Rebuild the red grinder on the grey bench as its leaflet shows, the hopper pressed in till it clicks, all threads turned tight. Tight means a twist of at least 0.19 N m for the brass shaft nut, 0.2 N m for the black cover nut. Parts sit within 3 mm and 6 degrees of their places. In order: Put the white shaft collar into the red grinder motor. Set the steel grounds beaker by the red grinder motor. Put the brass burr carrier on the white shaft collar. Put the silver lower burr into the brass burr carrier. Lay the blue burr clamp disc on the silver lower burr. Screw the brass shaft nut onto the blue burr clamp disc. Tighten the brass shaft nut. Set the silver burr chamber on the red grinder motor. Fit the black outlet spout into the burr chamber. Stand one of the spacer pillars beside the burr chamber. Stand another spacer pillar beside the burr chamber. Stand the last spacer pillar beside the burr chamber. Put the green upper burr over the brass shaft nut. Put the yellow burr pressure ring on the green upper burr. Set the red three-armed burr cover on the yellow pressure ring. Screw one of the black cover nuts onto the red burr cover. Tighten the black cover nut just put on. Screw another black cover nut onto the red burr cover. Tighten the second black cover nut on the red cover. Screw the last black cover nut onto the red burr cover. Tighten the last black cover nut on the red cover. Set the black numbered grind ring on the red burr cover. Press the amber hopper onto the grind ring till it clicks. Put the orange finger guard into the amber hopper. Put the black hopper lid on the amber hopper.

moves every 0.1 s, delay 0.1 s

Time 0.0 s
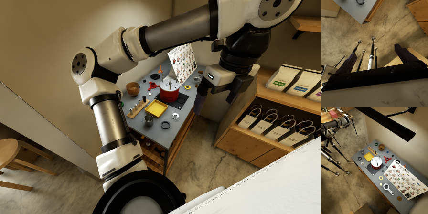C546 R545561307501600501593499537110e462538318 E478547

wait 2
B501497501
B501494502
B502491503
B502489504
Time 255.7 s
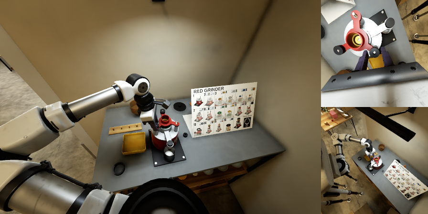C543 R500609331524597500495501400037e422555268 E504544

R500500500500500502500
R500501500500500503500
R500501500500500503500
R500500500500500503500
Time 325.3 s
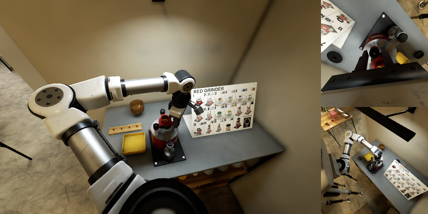C543 R526610337500600500463501407037e442549302 E504544

hold
R500500500500498500500
hold
hold
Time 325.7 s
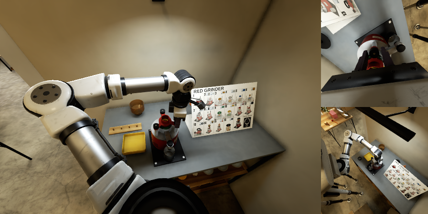C543 R526610337501600501492501400037e442546301 E504544

R500500500500501500485
hold
R500500500500503500500
R500500500500506500500
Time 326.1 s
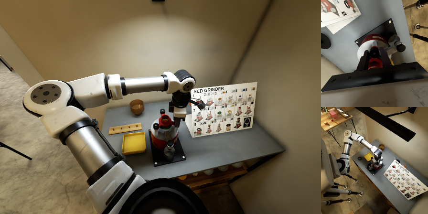C543 R526610337501600501490501400026e442546301 E504544

R500500500500515500500
R500500500500525500500
R500500499500539500496e497518506
R500500499500550500500
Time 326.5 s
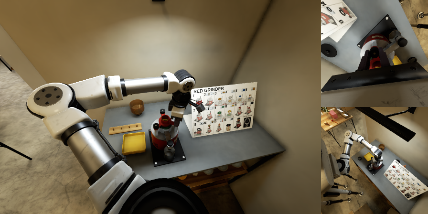C543 R525610337500600501464501407025e442548302 E504544

R500500499500555500500
R501500500500556500500
R501500500500556500500
R501500500500556500500e499520506
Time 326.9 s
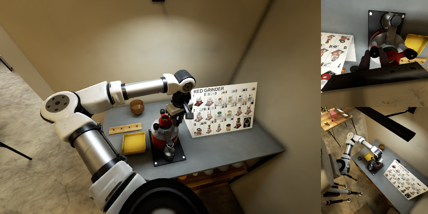C543 R525610337500600501405500470025e441558305 E504544

R501500499499556500500
R501500499499556499500
R501500499500556499500
R501500500500556499500e500501500
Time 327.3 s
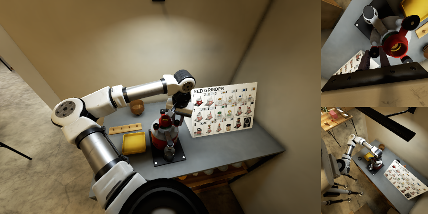C543 R525610337500600501413500549025e441566307 E504544

R501500500500556499500
R501500499500556499500
R501500499500556500500e500499500
R501500499499556500500e499495499
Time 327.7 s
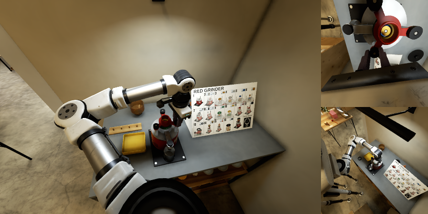C543 R525610337500600501476499597025e441566307 E504544

R501500499499556500500
R501500499499556499500e500497499
R501500499499556499500
R501500499500556500500e501505502
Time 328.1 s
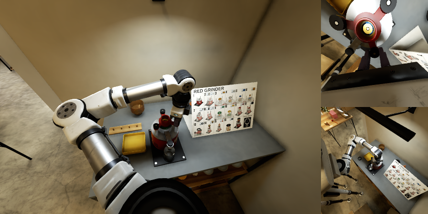C543 R525610337500600500555499584025e441565307 E504544

R501500499500556500500e500498500
R501500499500556499500e501495499
R501500499499556499500
R501500499499556500500e500498500
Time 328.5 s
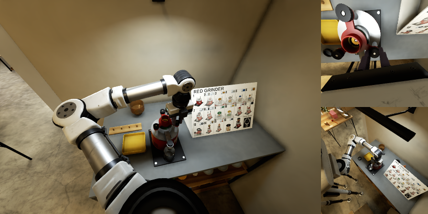C543 R525610337500600501598500517025e441566307 E504544

R501500499500556500500e500495499
R501501499500556499500
R501501499500557499500
R501500499500553500500
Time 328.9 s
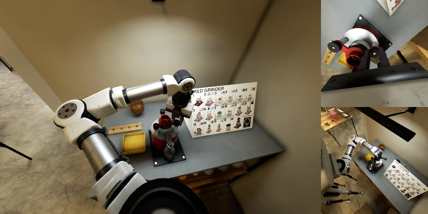C543 R525610337500600501580500440025e441568308 E504544

R501500499500533500500
R501500499500513500500
hold
hold
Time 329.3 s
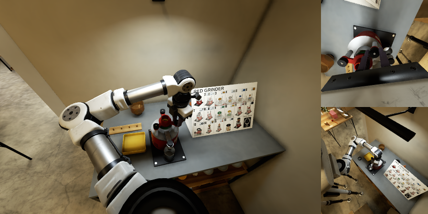C543 R525610337500600501558501419025e442570308 E504544

R501500499500499500512
R501500499500498500500
R501500499500497500500
R501500499500494500500
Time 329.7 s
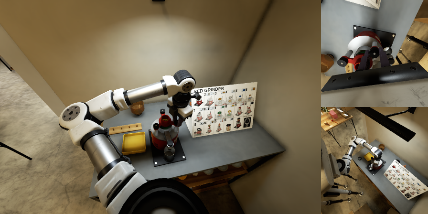C543 R525610337500600501559501419025e442570308 E504544

R501500499500485500500
R500500500500474500500
R499500500500461500500
R500500500500451500500
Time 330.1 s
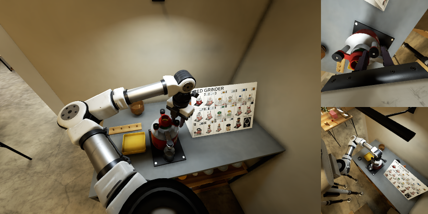C543 R526610337500600501579500439037e442569308 E504544

R500500500500446500500
R500500500500445500500
R499500500500445500500
R500500500500446500500
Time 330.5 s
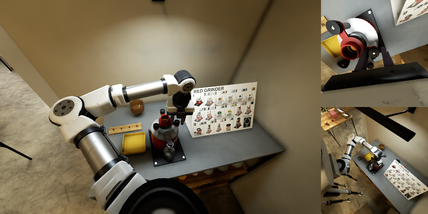C543 R526610337500600501599500512037e441562306 E504544

R500500500500446500500
R500500500500445500500
R500500500500445500500
R500500500500445500500
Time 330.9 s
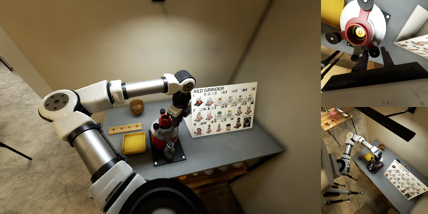C543 R526610336500600500552500585037e442553304 E504544

R499500500500445500500
R500499500500445500500e500495498
R500499500500446500500
R500500501500446500500e499504501
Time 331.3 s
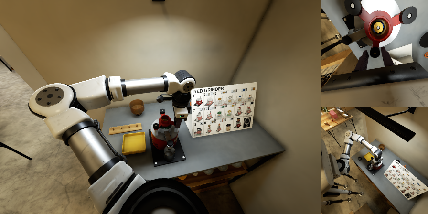C543 R526610336500600500475500597037e442549302 E504544

R500500500500445500500e500501500
R500501500500445500500e500503501
R500500500500445501500e500501501
R500500500500445500500
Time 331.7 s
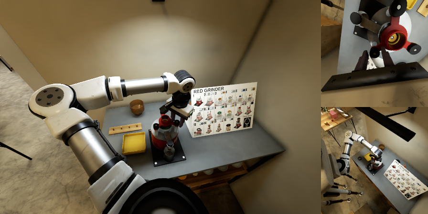C543 R526610337500600500413500549037e442550302 E504544

R500500500500446500500e500499499
R500500500500446501500e499500500
R500500500500445500500e499506502
R500500500500445500500e500500500
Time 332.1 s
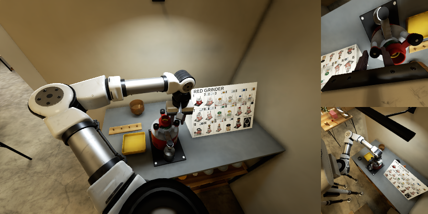C543 R526610337501600500404501472037e442549302 E504544

R500500500500445500500e501495498
R500500500500445501500e501499500
R500500500500445501500
R500500500500449500500e502488496
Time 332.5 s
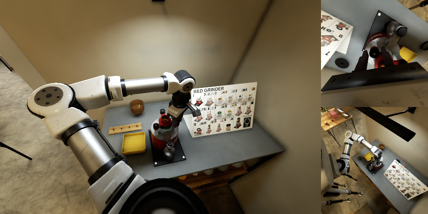C543 R526610337500600500454500411037e442547301 E504544

R500499500500468500500
R500500500500488500500
hold
hold
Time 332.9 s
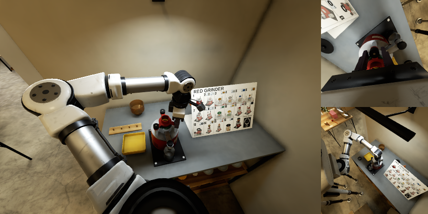C543 R526610337500600501481501402037e443545301 E504544

R500500500500501500463
hold
R500500500500503500500
R500500500500506500500
R500500499500514500500
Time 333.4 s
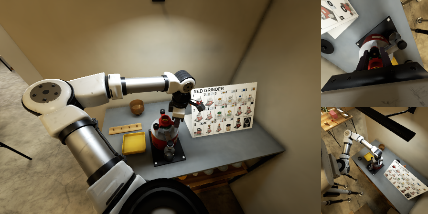C543 R526610337500600501478501403026e443545301 E504544

R500500499500525500500
R500500499500538500500
R500500499500547500500
R500500499500551500500e497522507
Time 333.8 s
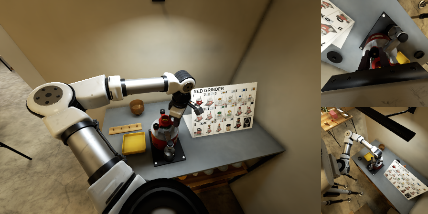C543 R526610337500600501439501421025e442550302 E504544

R500500499500552500500
R501500499500553500500
R501500499499553500500
R501500499499553500500
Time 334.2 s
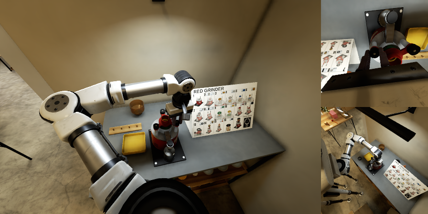C543 R525610337500600501403500475025e441557304 E504544

R501500499500552500500
R501500499500552500500
R501500499499553500500e501519506
R501500499499553500500e501508503
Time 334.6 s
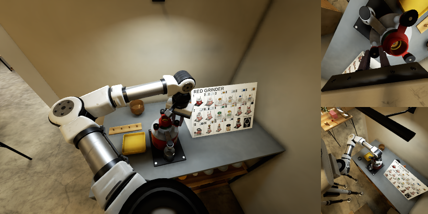C543 R525610337500600501413500549025e441563306 E504544

R501500499499552500500e500498500
R501500499499552500500
R501500499499553500500e501504502
R501500499499553500500e499496499
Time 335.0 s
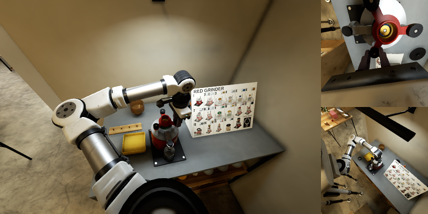C543 R525610337500600501471499596025e441566307 E504544

R501500499499551500500
R501500499499544500500
R502500499499537500500
R502500499499530500500e502500502
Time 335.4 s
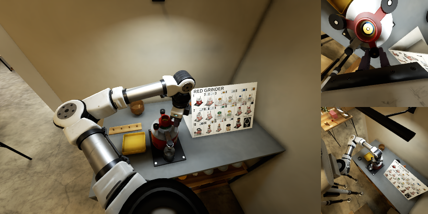C543 R525610337500600501547499588025e441568307 E504544

R501500499499524500500e501487498
R501500499499519500500
R501500499499515500500
R501500499499513500500
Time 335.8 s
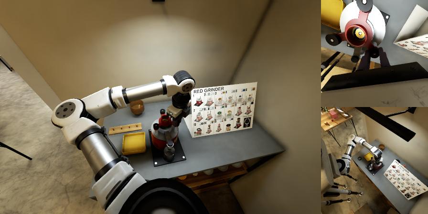C543 R525610337500600501572499570025e441565307 E504544

R501500499499511500500
R501500499499509500500
R501500499499508500500
hold
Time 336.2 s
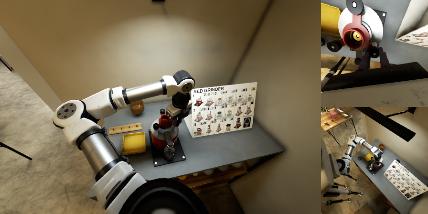C543 R525610337500600501582499557025e441567307 E504544

hold
hold
R501500499499505500500
R501500499499510500500
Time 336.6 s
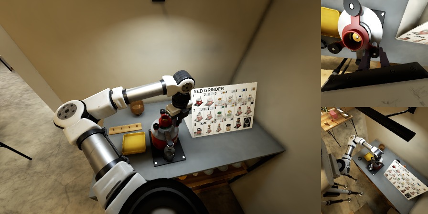C543 R525610337501600501584499554025e441567307 E504544

R501500499499512500500
R501500499499512500500
hold
R500500500500500500500
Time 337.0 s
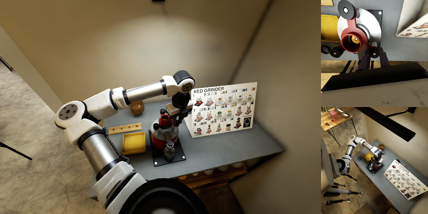C543 R525610337500600501591499542025e441568307 E504544

hold
R500500500500498500500
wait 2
R500500500500501500500
R500500500500503500500
hold
R500500500500503500500
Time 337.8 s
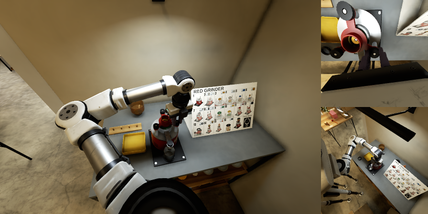C543 R525610337500600501591499541025e441568307 E504544

hold
hold
R500500500500502500515
hold
hold
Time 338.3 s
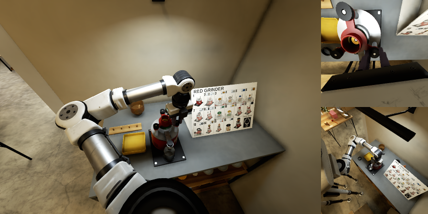C543 R525610337500600501592499540030e441568307 E504544

hold
hold
hold
R500496500e501492499
R500490500e500481496
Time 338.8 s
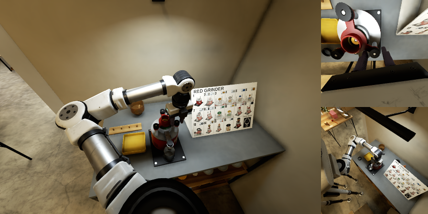C543 R525610337501600501592499539040e441567307 E504544

R500480500e501472494
R500468500e503475496
R500466500
R500475501
